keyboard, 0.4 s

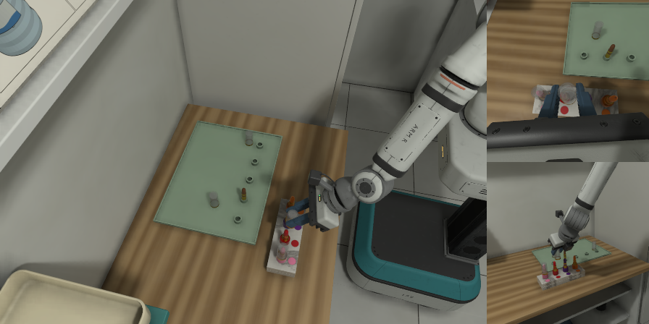R 109 806 430, -66 75 6, 9 0 100, 25. Camera 1713, -1 80 60, 100 1 0

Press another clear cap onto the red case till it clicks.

> d9 s10 q1 x25
